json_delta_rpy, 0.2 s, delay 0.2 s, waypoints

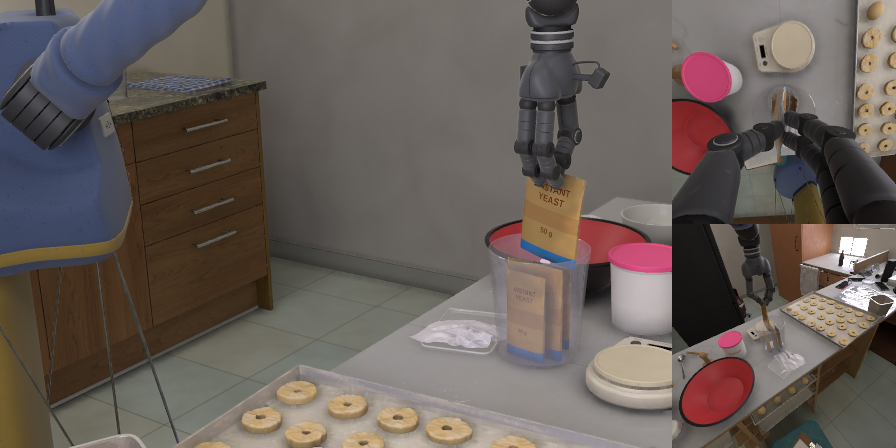R 864 -727 1103, 1 -2 -100, -78 -63 1, 0, tips 0 -11 177, 15 8 179, -15 7 179. Camera 400 -2109 1473, 10 95 -29, 99 -12 -5

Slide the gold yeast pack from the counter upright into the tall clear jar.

{"arm": {"position": {"x": 0.8, "y": -0.1, "z": -40.9}, "rotation": {"roll": -0.1, "pitch": -0.3, "yaw": -0.5}, "thumb": {"thumb_x": 0.0, "thumb_y": 4.3, "thumb_z": -1.4}, "index": {"index_x": 0.0, "index_y": -3.5, "index_z": -1.4}, "middle": {"middle_x": 0.0, "middle_y": -2.6, "middle_z": -2.0}}}
